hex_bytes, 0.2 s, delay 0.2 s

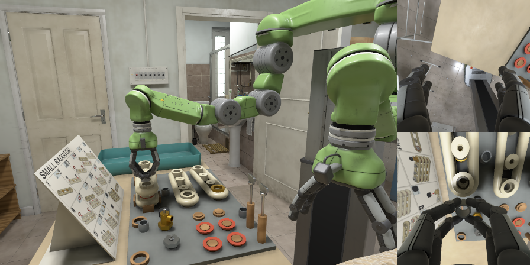R -189 301 747, 0 100 -1, 98 1 20, 6, tips 19 -11 146, 18 11 145, -18 9 145, -18 -10 145. L 232 248 347, 0 100 0, -57 0 82, 126, tips 18 74 147, 18 -74 147, -18 -74 147, -18 74 147. Base. Camera 458, 0 21 98, 100 2 0

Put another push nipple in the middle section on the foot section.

8687F8849800800800FFF8008008008008008008008008008008008008018097FF800800800000800800800800800800800800800800800800800800800
